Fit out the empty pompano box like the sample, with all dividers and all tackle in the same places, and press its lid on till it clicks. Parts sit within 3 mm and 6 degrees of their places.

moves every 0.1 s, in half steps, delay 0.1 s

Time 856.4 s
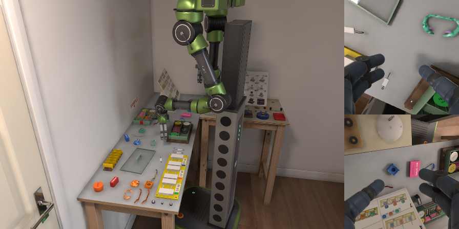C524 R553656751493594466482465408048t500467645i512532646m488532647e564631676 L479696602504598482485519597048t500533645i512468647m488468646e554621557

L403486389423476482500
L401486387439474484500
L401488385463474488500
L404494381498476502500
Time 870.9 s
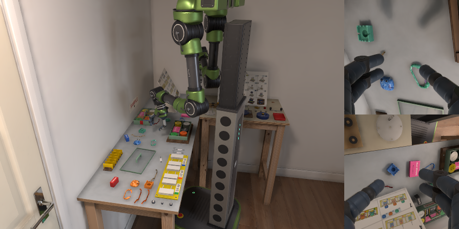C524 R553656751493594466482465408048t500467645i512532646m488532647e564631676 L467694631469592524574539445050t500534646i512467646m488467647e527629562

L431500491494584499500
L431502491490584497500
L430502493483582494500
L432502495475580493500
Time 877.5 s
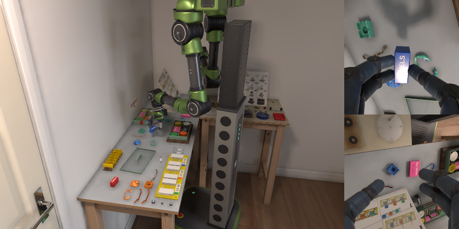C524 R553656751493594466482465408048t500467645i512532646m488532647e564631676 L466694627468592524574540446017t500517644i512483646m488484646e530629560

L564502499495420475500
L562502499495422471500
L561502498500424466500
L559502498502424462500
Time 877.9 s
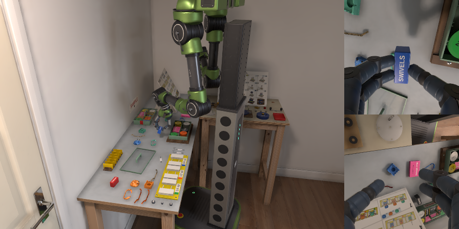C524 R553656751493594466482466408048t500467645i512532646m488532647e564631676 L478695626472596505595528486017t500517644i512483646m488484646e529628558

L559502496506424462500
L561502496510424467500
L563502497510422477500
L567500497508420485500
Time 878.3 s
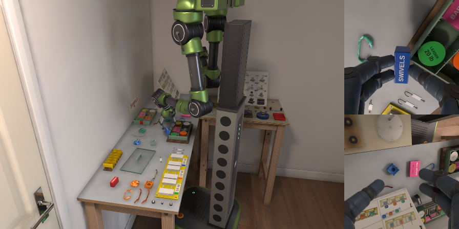C524 R553656751493594466482465408048t500467645i512532646m488532647e564631676 L488695625493600498595507531017t500517644i512483646m488484646e532628557

L569500495505418492500
L571500495504416496500
L569502495502416500500
L567504495502418502500
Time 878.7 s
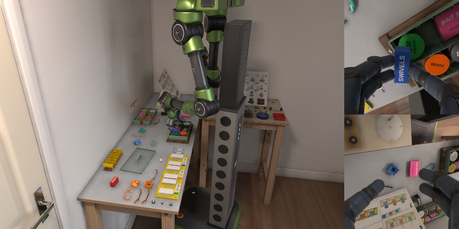C524 R553656751493594466482465408048t500467645i512532646m488532647e564631676 L500696625500600499569500573017t500517644i512483646m488484646e539623545

L559514496502424502500
L546518499504434500500
L530516501504458500500
L516508502504480500500
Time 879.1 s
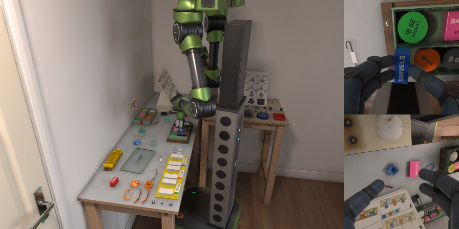C524 R553655751493594466482466408048t500467645i512532646m488532647e564631676 L511698624500600499529501596017t500517644i512483646m488484646e529617529

hold
hold
hold
hold
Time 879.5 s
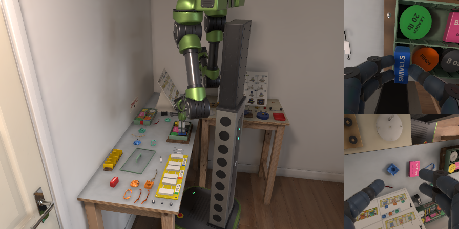C524 R553655751493594466482466408048t500467645i512532646m488532647e564631676 L512699624500600500520500598017t500517644i512483646m488484646e524616526

L502510500498504500500t500493498i500506498m500507498
L504520500496508500500t500494498i500505498m500506498
L504528500t500495499i500505499
L502528500t500496499i500504499m500505499
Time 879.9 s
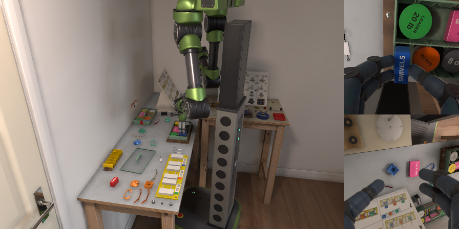C524 R553655751493594466482466408048t500467645i512532646m488532647e564631676 L513700624500600499522501598017t500517645i512483646m488484646e524617527

L500520498
Li500503499m500504499
Lt500496499
hold
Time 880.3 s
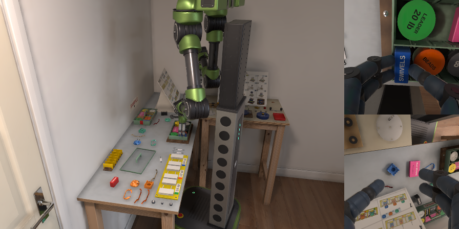C524 R553656751493594466482466408048t500467645i512532646m488532647e564631676 L513704624500600499523501597017t500518645i512483646m488484647e524618529

hold
Lt500498499i500501499m500502499
Lt500499500i500500501m500500501
Lt500501500i500498500m500498500
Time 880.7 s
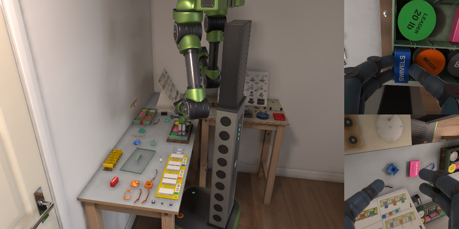C524 R553655751493594466482466408048t500467645i512532646m488532647e564631676 L513704624500600499523501597018t500518645i512483646m488484647e524618529

Lt500502500i500498500m500498500
hold
hold
R500488500 L500494500m500497500
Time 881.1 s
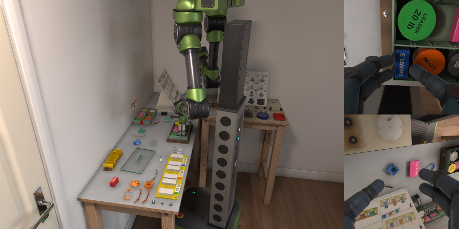C524 R553655751493594466482466408048t500467645i512532646m488532647e564631676 L513704624500600499523501597022t500520645i512481646m488482647e524618529

R500466498 L500482500t500501500
R500450498 L503474512500508502500
R502446498 L504472535500520502500
R502456500 L507476569500536500500i500499500
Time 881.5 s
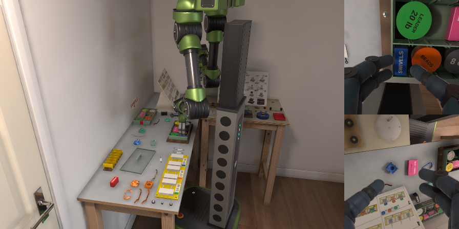C524 R553650751493594466482466408048t500467645i512532646m488532647e563631677 L513701625499600499526501597024t500521645i512480646m488479647e524618528

L511478602500550500500
R500490500 L513482626500560500500
L513482640500566500500
L515482644500570498500
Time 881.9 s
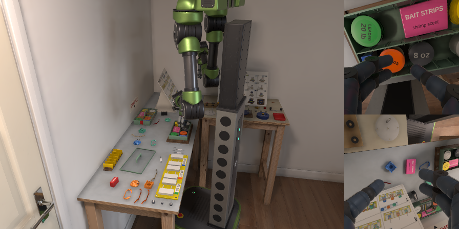C524 R553646751493594466482466408048t500467645i512532646m488532647e563631680 L515698643498600499553502585025t500521645i512480646m488479647e520625542

L515480646500570498500
L515480644500570498500
L515480644500570498500
L515480642500570498500
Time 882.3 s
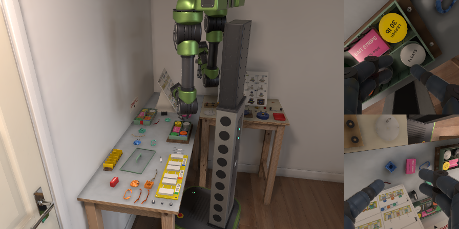C524 R553646751493594466482466408048t500467645i512532646m488532647e563631680 L518695669498600499583502555025t500521645i512480646m488479647e516631570

L515480644500570498500
L515480642500570498500
L515480644500570498500
L514480636500568498500
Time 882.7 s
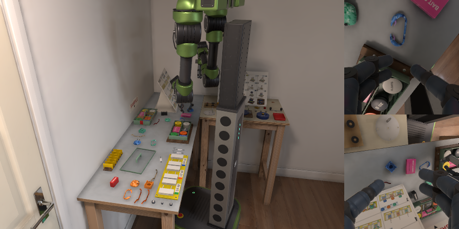C524 R553646752493594466482466408048t500467645i512532646m488532647e563631680 L521692694499600500599501515025t500521645i512480646m488479647e512628602

L513480626500562498500
L511484604500552498500
L510486581502540500500
L507490551502528500500
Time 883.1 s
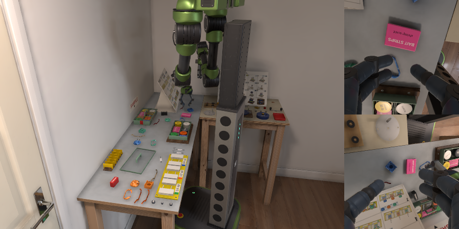C524 R553646752493594466482465408048t500467645i512532646m488532647e563631680 L524689716500600500598500480025t500521645i512480646m488479647e511612633

hold
L502496504
hold
L500498496500500500500
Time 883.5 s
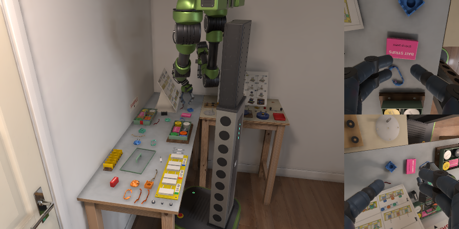C524 R553646751493594466482465408048t500467645i512532646m488532647e563631680 L524689721500600500596500471025t500521645i512480646m488479647e512602645

hold
L502498498
hold
hold
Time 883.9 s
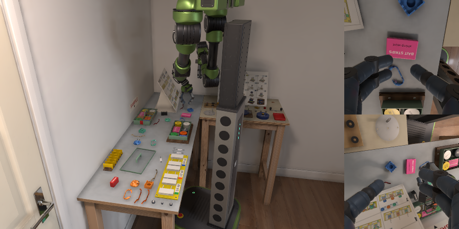C524 R553646751493594466482465408048t500467645i512532646m488532647e563631680 L524689721500600500596500471025t500521645i512480646m488479647e512602645

R500500496
R500506496e500508502 Le500512498
R500514496e500516502 L500496496e501524494
R502520498e500524504 Le501536490
R502526498e500530504 Le501540488
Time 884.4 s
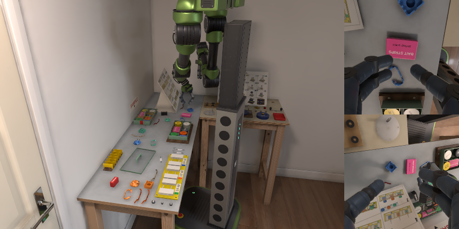C524 R553647751493594466482465408048t500467645i512532646m488532647e563632680 L525689721500600500596500471025t500521645i512480646m488479647e512604644

R502532498e500534504 Le501546488
R500538496e500540502 Le501552488
R500542496e500546502 Le501556490
R500546496e500550502 Le501558492
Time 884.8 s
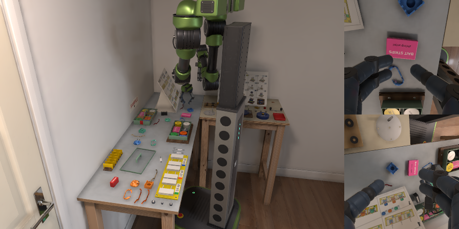C524 R553653752493594466482465408048t500467645i512532646m488532647e563638680 L524688721500600500596500471025t500521645i512480646m488479647e512612642

R500548496e500552502 Le501558494
R502550498e500552502 Le500556496
R502552498e500552502 Le500554498
R502552498e500552502 Le500552500
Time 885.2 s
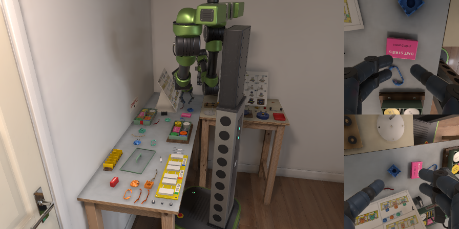C524 R553661751493594466482465408048t500467645i512532646m488532647e563647680 L524688721500600500596500471025t500521645i512480646m488479647e512622640

R500550496e500552502 Le500552500
R500546496e500552502 Le500550502
R500544496e500548504 Le500544504
R500540498e500542504 Le500538504
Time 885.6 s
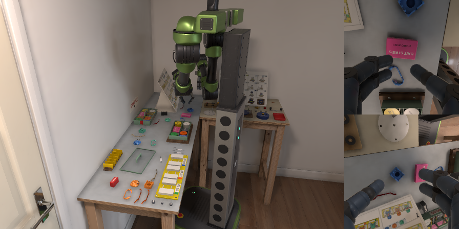C524 R553671751493594466482465408048t500467645i512532646m488532647e563656680 L524688721500600500596500471025t500521645i512480646m488479647e512632639

R500534498e500536502 L500500498e500532504
R502528498e500530502 Le500526504
R502522498e500524502 Le500520504
R502516496e500518502
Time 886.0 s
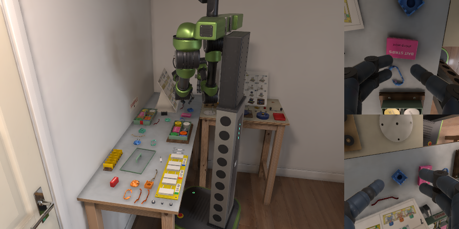C524 R553677751493594466482465408048t500467645i512532646m488532647e563663680 L524688721500600500596500471025t500521645i512480646m488479647e512639640

hold
hold
R500500498
hold
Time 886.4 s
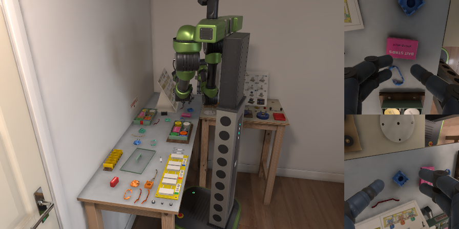C524 R553679751493594466482465408048t500467645i512532646m488532647e563665680 L524688721500600500596500471025t500521645i512480646m488479647e512641640

hold
L500524496t500502500i500498500m500498499
L500546496t500511500i500490500m500490499
L501560494t500519500i500481500m500482499
L500556496t500525500i500475500m500475500
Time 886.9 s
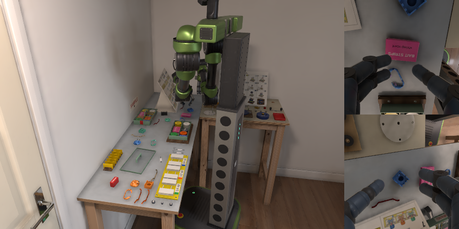C524 R553679752493594466482465408048t500467645i512532646m488532647e563665680 L524693721500600500596500471035t500526645i512475646m488475646e512641640

L500538496t500523500i500477500m500477500
Li500484500
Lm500492500
hold
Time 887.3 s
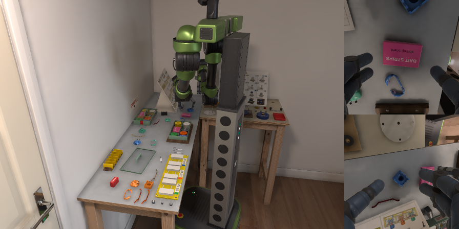C524 R553679752493594466482465408048t500467645i512532646m488532647e563665680 L524699721500600500596500471084t500551645i512450647m488451646e512641640

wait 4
L502498496
hold
hold
hold
L500518496
L501538494500502498500
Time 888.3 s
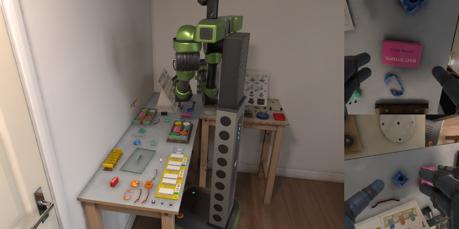C524 R553679751493594466482465408048t500467645i512532646m488532647e563665680 L524700721500600500596500471087t500553645i512449647m488449647e512641639

L501556494
L500562496
L500556496
L500544496
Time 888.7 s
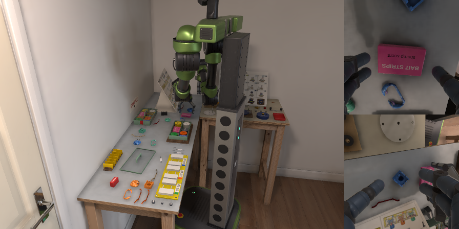C524 R553679752493594466482465408048t500467645i512532646m488532647e563665680 L524709720501600500595499470087t500553645i512449647m488449647e512641640

L502524498
hold
hold
hold
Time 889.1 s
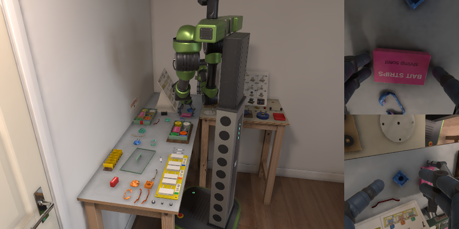C524 R553679751493594466482465408048t500467645i512532646m488532647e563665680 L524714720501600500595499470087t500553645i512449647m488449647e512640641

Lt500495500i500504500m500504500
Li500505500m500505500
Lt500495500
Lt500495500i500505500m500505500
Lt500495500i500505500m500505500
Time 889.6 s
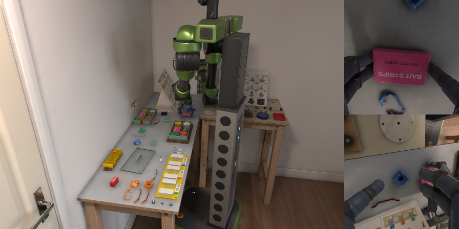C524 R553679752493594466482465408048t500467645i512532646m488532647e563665680 L524714720501600500595499470078t500548645i512453647m488453647e512640641

Lt500495500i500505500m500505500
Lt500499500i500501500m500501500
Lt500495500i500503500m500503500
Lt500491500i500506500m500506500
Lt500487499i500509500m500509500
L500496496
L500482498t500488499i500510500m500510500
L500464498m500511499
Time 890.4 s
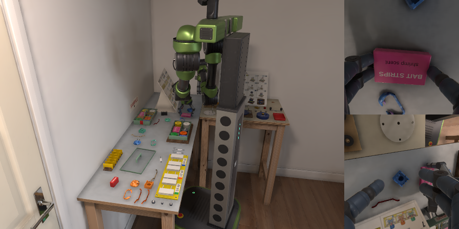C524 R553679752493594466482465408048t500467645i512532646m488532647e563665680 L524714720501600500595499470072t500544645i512455647m488455647e512640641

L500446498i500511499
L499438492500496500500
L495440475500480500500
L487448450500458502500
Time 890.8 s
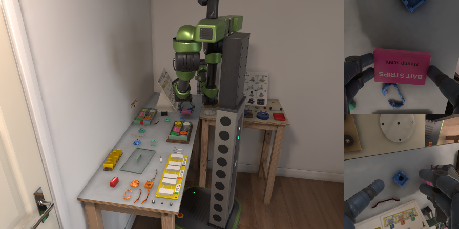C524 R553679752493594466482465408048t500467645i512532646m488532647e563665680 L524706720501600500595499470071t500544645i512456647m488456647e512641639

L478466421500440502500
L474482401500430500500
L469494390500424498500
L470498386500422498500
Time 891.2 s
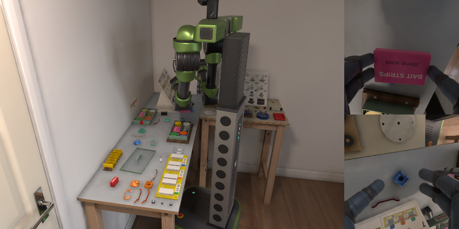C524 R553679752493594466482465408048t500467645i512532646m488532647e563665680 L521699709500600500600500500071t500544645i512456647m488456647e511653623

L468498386498422500500
L470500388498422500500
L470500388500422500500
L470500388500422500500
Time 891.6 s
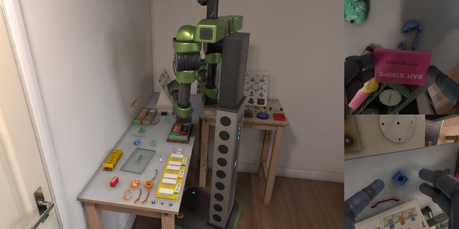C524 R553679751493594466482465408048t500467645i512532646m488532647e563665681 L515699690500600500589500546071t500544645i512456647m488456647e511662599

L470498386500424502500
L470500388500424502500
L471502392500426502500
L472504399500430500500
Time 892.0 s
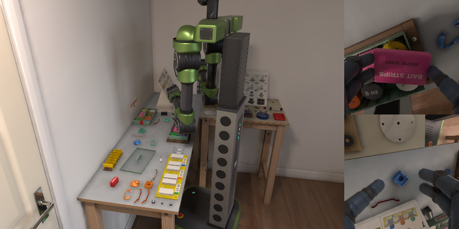C524 R553679751493594466482465408048t500467645i512532646m488532647e563665681 L509699671500600500559500581071t500544645i512456647m488456647e515665575

L479512417500442500500
L484520440500456500500
L491518467500474502500
hold
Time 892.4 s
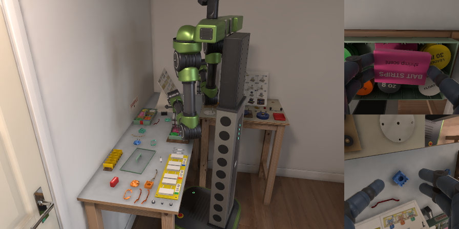C524 R553679751493594466482465408048t500467645i512532646m488532647e563665681 L504701656501600501525499597071t500544645i512456647m488456647e520663557

hold
L500500498
hold
hold
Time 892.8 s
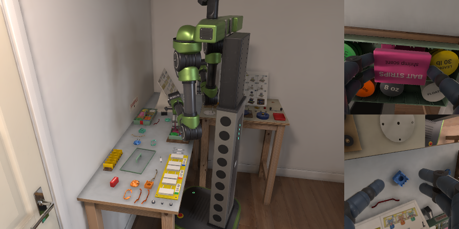C524 R553679751493594466482465408048t500467645i512532646m488532647e563665681 L503702655500600500520500598071t500544645i512456647m488456647e520663555

L500508496506500499500t500490499i500508499m500508499
L500518496514500497500t500492500i500507500m500507500
L501524494519502496500i500506500m500506500
L501522494521500496500t500493500
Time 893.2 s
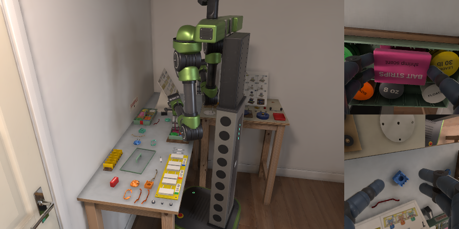C524 R553679751493594466482465408048t500467645i512532646m488532647e563665681 L503704655501600505520495598072t500544645i512456647m488456647e521662553

L501516494514500497500t500493500i500506500m500506500
Lt500494500
hold
Li500505500m500505500
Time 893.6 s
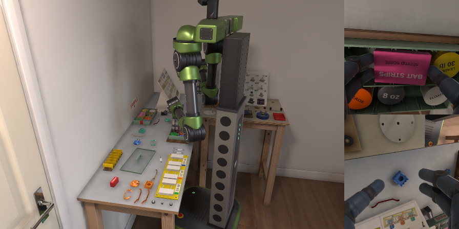C524 R553679751493594466482466408048t500467645i512532646m488532647e563665681 L503707654503599512520487597072t500545646i512455647m488456647e524660548

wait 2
Lt500497500i500502500m500503500
Lt500501500i500501500m500501500
Lt500502500i500498500m500498500
Lt500503500i500497500m500497500
Lm500497500
Lt500502500
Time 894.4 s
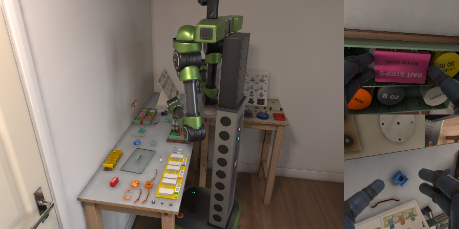C524 R553679751493594466482465408048t500467645i512532646m488532647e563665681 L503707654503599513520487597077t500547646i512453647m488454647e524660548

L502492500
L502482498
L502468498
L500456498
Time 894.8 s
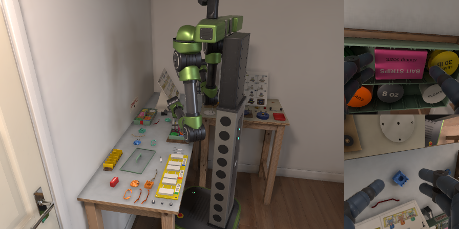C524 R553679751493594466482465408048t500467645i512532646m488532647e563665681 L503705654503599513520487597079t500549646i512453647m488453647e523660548

L495452512500514500500
L488460533500540500500
L480472556498564500500
L475484570498576502500
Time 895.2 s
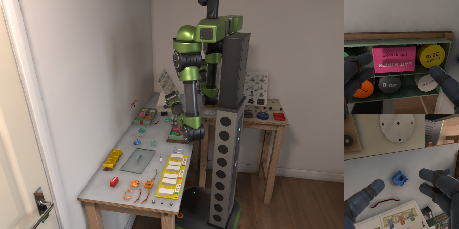C524 R553679751493594466482466408048t500467645i512532646m488532647e563665681 L502698658504599512533487593079t500549646i512452647m488452647e523662553

L472490577496580504500
L472492577491582505500
L474488574484578514500
L479484566477570528500
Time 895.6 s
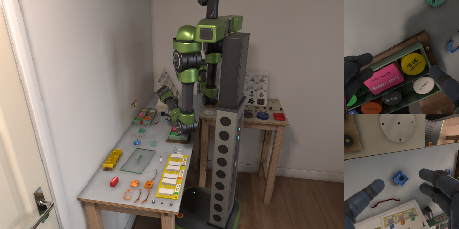C524 R553679752493594466482466408048t500467645i512532646m488532647e563665681 L498696671506600506573492568079t500549646i512452647m488452647e515665576

L486480557474560541500
L491476549472552553500
L493476544474546560500
L496476540477544564500
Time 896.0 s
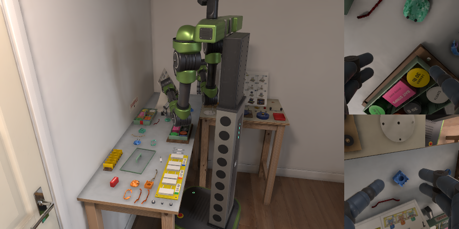C524 R553679752493594466482465408048t500467645i512532646m488532647e563665681 L494693681479598493591522536079t500549646i512452647m488452647e509663597

L494480536483548563500
L492482535490554559500
L490486533495562548500
L490492533500570536500
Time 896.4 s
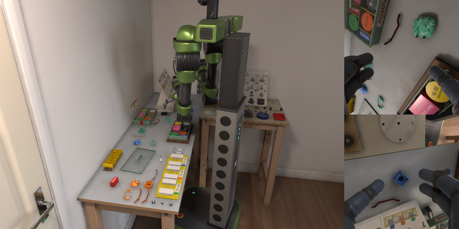C524 R553679752493594466482465408048t500467645i512532646m488532647e563665681 L492690688444582497582557506079t500549646i512452647m488452647e513660606

L489494529501576524500
L489496529504580517500
L487496527503582510500
L487498527504582504500
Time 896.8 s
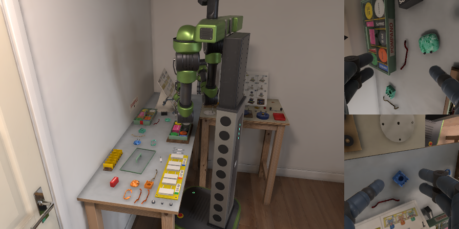C524 R553679751493594466482465408048t500467645i512532646m488532647e563665681 L490689695437573526568568472079t500549646i512452647m488452647e515661603

L485500527502582502500
L485500527500582500500
L485500527498582500500
L485498529496584498500
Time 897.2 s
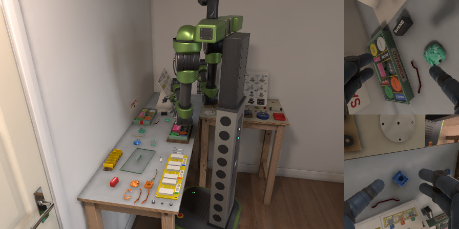C524 R553679751493594466482465408048t500467645i512532646m488532647e563665681 L488689701456572553546569444079t500549646i512452647m488452647e513663599

L485500529496584498500
L485500531496582498500
L483500530494582499500
L483498530494582499500
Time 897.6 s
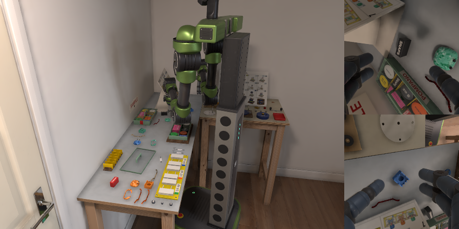C524 R553679752493594466482465408048t500467645i512532646m488532647e563665681 L486689706488574566514567427079t500549646i512452647m488452647e509662601

L485500531492582501500
L485500531488582503500
L487502531481580506500
L487504533475578511500
